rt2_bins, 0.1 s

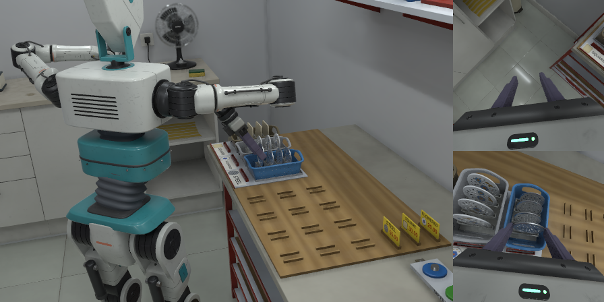R 411 -312 917, 24 -50 -83, -77 -62 16, 84. L 489 290 1040, 42 0 -91, 0 -100 0, 60. Base. Camera -1221 -1027 1665, 82 43 -38, 44 -90 -7

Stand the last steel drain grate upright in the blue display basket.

0 127 129 123 128 128 128 112 128 128 128 128 128 128 135 128 128 128
